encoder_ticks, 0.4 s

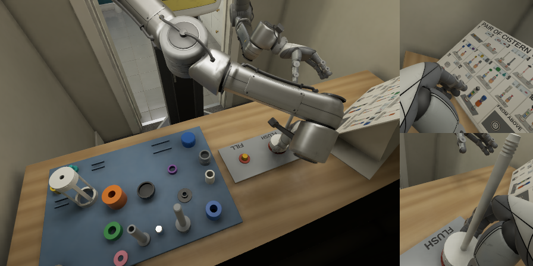R joints 73 -6 -65 33 107 -81 -66, 558 166 42, -29 -15 -94, -44 90 -1, 50, tips 13 17 134, 26 84 135, 7 83 135, -11 44 65. L joints -32 18 -20 132 -54 -60 142, 399 363 133, 89 -6 -46, -7 -100 0, 104, tips 9 10 133, 25 -112 135, 6 -113 135, -11 -113 131. Torso joints 785. Base. Camera 845 -191 600, -59 18 -79, 33 94 -3
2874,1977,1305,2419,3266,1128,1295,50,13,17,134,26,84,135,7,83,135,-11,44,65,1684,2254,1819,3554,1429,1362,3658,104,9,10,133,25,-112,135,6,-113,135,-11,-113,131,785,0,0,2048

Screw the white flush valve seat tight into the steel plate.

2821,2186,1180,2827,3227,1452,1742,35,13,32,132,24,76,134,7,76,134,-11,45,61,1684,2253,1819,3553,1428,1363,3660,104,9,10,133,25,-112,135,7,-113,135,-11,-113,131,786,0,0,2048
